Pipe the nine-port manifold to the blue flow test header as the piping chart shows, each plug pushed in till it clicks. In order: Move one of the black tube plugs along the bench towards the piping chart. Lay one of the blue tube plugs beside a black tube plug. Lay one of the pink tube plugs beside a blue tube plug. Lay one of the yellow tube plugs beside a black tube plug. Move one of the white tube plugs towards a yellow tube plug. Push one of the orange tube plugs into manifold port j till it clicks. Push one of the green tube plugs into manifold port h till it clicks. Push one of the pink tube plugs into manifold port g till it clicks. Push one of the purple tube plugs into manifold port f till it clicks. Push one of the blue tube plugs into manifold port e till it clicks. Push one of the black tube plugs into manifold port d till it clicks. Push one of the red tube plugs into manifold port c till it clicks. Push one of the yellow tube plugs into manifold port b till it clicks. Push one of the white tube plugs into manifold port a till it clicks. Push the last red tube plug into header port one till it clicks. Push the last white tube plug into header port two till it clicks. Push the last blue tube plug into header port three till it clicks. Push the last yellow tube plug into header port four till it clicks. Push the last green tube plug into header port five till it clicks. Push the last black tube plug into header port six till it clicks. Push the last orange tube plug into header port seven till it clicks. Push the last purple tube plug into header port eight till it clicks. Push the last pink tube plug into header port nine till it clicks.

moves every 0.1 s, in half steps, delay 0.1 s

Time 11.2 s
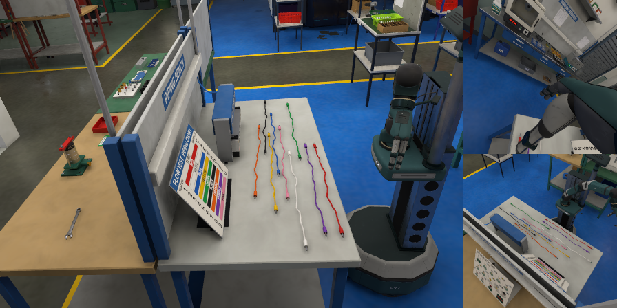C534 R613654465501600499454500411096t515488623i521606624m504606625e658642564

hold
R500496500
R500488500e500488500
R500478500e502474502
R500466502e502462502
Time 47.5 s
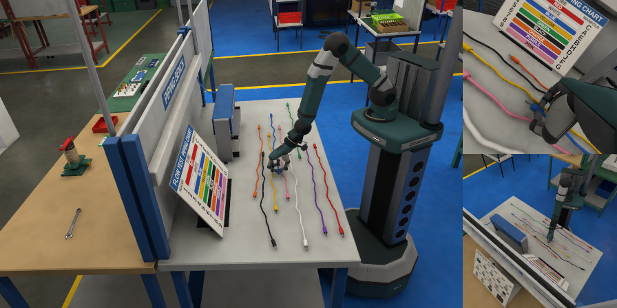C534 R532736558500598481400500498002t518534606i519557608m507544564e592604580

R493500389490490499500
R497500388488490499500
R497498388488492499500
R497500386488492499500
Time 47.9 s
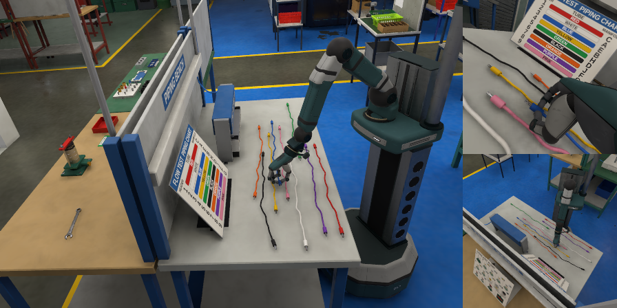C534 R531736535502597474400500491002t518535606i519557608m507545563e593607570

R497500386488492499500
R497500386488492499500
R497500388488492499500
R497500388488494499500
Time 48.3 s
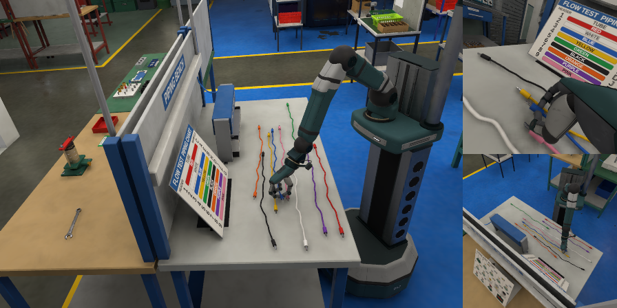C534 R530736511505594467401500486002t518535606i519557608m507545563e593612560

R497500388488494499500
R497500388488494499500
R497500388488496499500
R499500398488496499500
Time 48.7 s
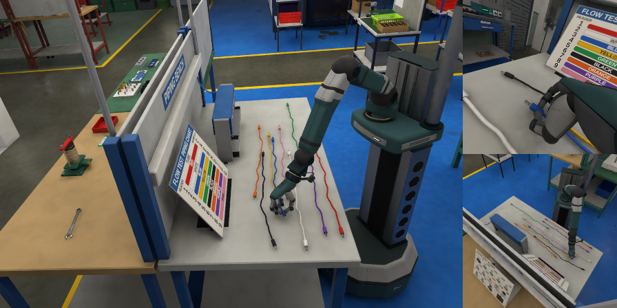C534 R529736487508591460402500482002t518535606i519557608m507545563e594619550

R502502412490496499500
R502512438
R502526466496498500500
R499524486498500500500
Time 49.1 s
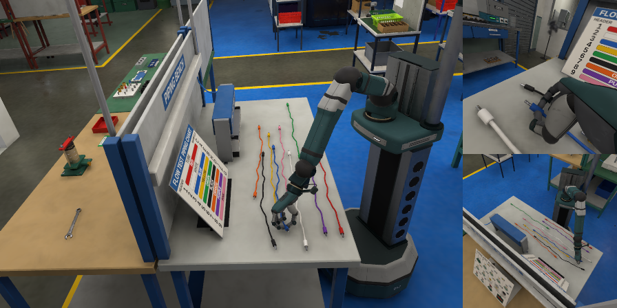C534 R529739474509589456402500480002t518535606i519557608m507545563e594626544

R500512496
hold
hold
hold
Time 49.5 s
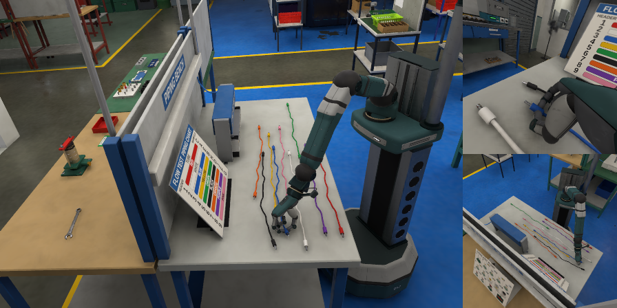C534 R529740473509589456402500480001t518535606i519557608m507545563e593627543

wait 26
Rt501517490i503483489
Rt500507496i501492496
Rt500499500i500501500
Rt500497500i500503500
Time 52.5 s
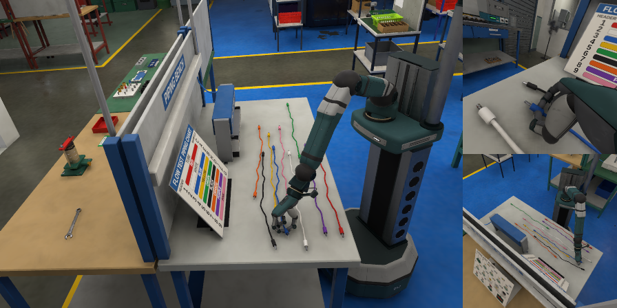C534 R529740473509589456402500480002t518534606i518557608m507545563e593627543

Rt500495500i500505500
Rt499490500i499512499m500499504
Rt499493500i499509499m500498507
Rm500498507
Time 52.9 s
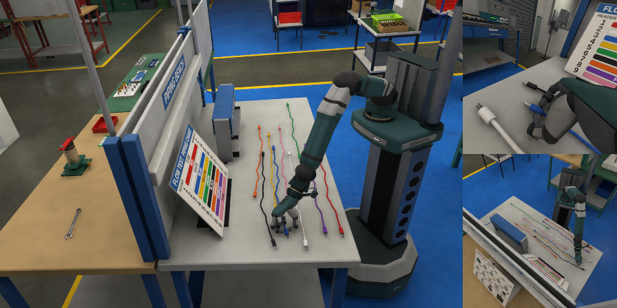C534 R529740473509589456402500480016t518525606i518568608m507544566e593627543

R500498500i499501500m500500506
R500482500m500500505
R500460500
R500434502
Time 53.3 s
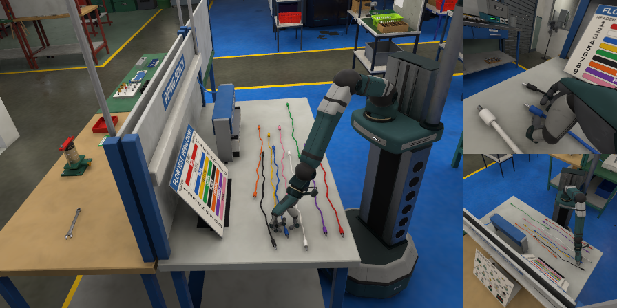C534 R529736473509589456402500480016t517525606i517569608m507543573e594624544

R500414504
R500418528500502500500
R502436560502506500500
R506464585502508500500
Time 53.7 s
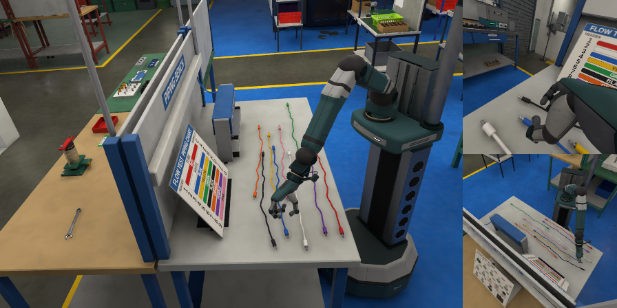C534 R529721479508589456402499482016t517525606i517569608m507543574e599612551

R510486597502510500500
R513498603504512498500
R515500605504512498500
R519500605504510500500
